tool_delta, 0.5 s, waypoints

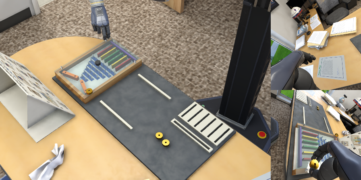R -183 1088 1287, 0 100 -1, 20 -1 -98, 19, tips 15 30 124, 24 63 125, 6 64 126, -10 43 56, -22 41 51. L 496 776 639, 0 100 0, 58 0 82, 96, tips 15 12 123, 21 -106 124, 4 -106 125, -13 -107 122, -28 -104 102. Base. Camera 1189, -3 76 65, 100 4 0

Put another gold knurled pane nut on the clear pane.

R499489508501500499485t500518495i499492498m500490496r500500500l500500500 L500500500500500500500 B500500500
